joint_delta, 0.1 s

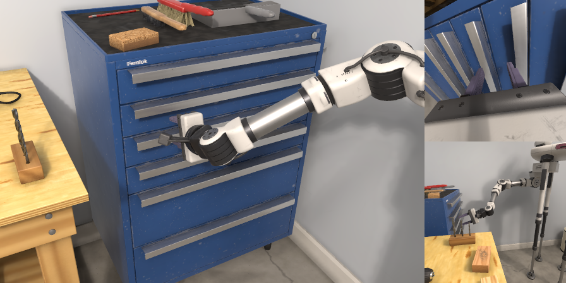R joints -44 89 -123 70 -164 61 26, 547 726 109, 68 66 -31, 22 21 95, 50. Torso joints 563. Camera -328 404 628, 83 22 -51, 27 -96 3

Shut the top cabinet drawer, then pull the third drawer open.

R462469460420497460534500 T498
